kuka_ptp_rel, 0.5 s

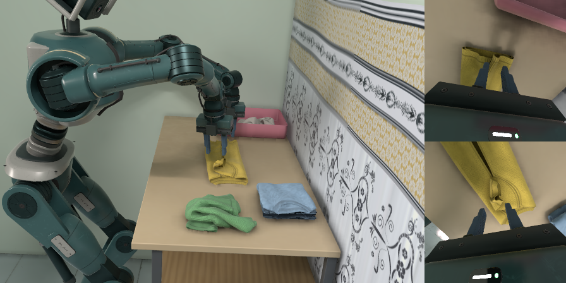R joints 107 10 -120 93 -78 55 6, 463 15 81, 12 11 -99, 94 -33 7, 43. L joints 90 43 -104 84 91 -76 -50, 525 254 52, 0 0 -100, 100 -1 0, 27. Torso joints 341. Base. Camera 338 -1340 646, 8 93 -37, 100 -6 6

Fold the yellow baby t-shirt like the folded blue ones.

R: PTP_REL {A1 -4.17, A2 -3.92, A3 1.74, A4 -9.78, A5 4.55, A6 8.56, A7 -20.63}
L: PTP_REL {A1 -0.06, A2 -0.17, A3 0.01, A4 -0.25, A5 0.10, A6 -0.11, A7 -0.28}
